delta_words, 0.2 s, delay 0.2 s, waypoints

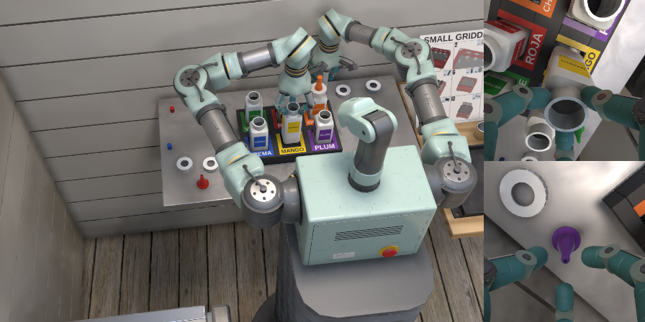R 233 1422 1334, -2 100 5, -91 0 -42, 35, tips 0 -25 147, 22 13 146, -22 13 147. L 119 1299 1114, 0 100 0, 86 0 -51, 31, tips 0 25 146, 19 -11 146, -21 -12 146. Base. Camera 1497, -2 81 58, 100 2 0

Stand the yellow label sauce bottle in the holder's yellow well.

R down 35 ccw 1 open 1t500500500i500500500m500500500 L down 15 tipaway 0 close 15t500484493i483511491m519511490 B500500500
